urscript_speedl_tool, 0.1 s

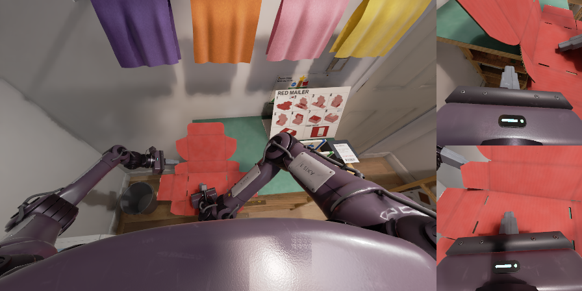R -83 724 241, -24 60 76, 95 0 30, 0. L -227 710 364, 79 56 23, 27 1 -96, 0. Base. Head -5 56. Camera 1587, 0 83 56, 100 0 0

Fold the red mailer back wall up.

speedl(in_tool([0.000, 0.000, 0.000, 0.00, 0.00, 0.00]), a=5) # right
rq_move(255) # right
speedl(in_tool([-0.011, 0.004, -0.010, 0.02, -0.07, -0.04]), a=5) # left
rq_move(255) # left
set_base([0.000, 0.000, 0.00])
set_head([0.00, 0.00])
